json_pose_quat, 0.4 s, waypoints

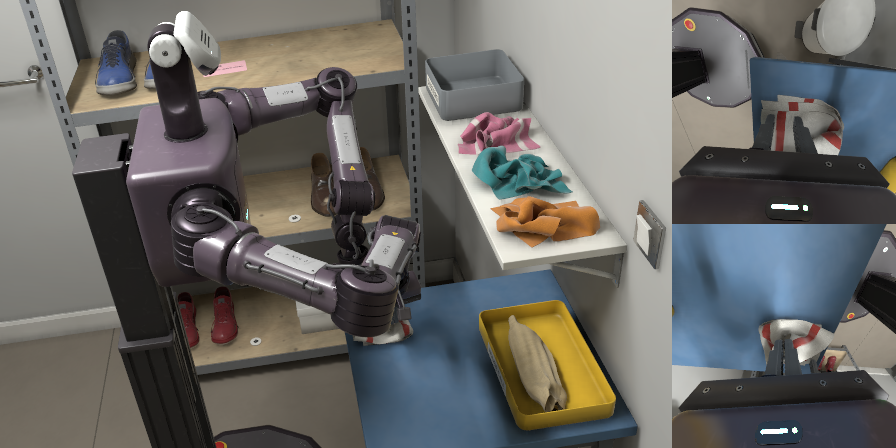R 407 -56 70, 0 28 -96, -98 -17 -5, 2. L 354 36 28, 6 -10 -99, 100 0 6, 26. Base. Camera 240 -1318 1207, 4 82 -57, 99 -12 -9
{"right": {"position": [0.407, -0.056, 0.070], "rotation": [0.106, -0.759, 0.635, 0.091], "gripper": 0.002}, "left": {"position": [0.354, 0.036, 0.028], "rotation": [0.059, 0.706, 0.705, -0.013], "gripper": 0.026}, "base": [0.000, 0.000, 0.000]}

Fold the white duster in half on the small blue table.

{"right": {"position": [0.407, -0.055, 0.070], "gripper": 0.004}, "left": {"position": [0.344, 0.036, 0.028], "rotation": [0.061, 0.705, 0.706, 0.013], "gripper": 0.028}}
